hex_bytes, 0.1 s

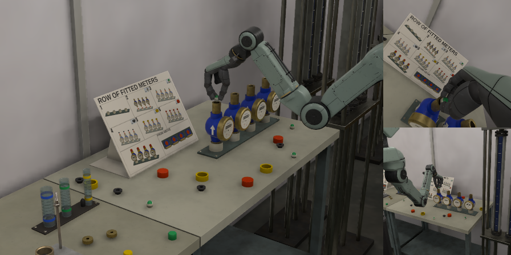R 95 714 2144, 0 100 3, -81 -2 58, 10, tips 20 40 149, 31 68 150, 9 69 150, -14 52 68. Base. Camera 941, 0 37 93, 100 0 0

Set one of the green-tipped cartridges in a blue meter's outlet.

80280181C800800800FFF800800800800800800800800800800800800800800800
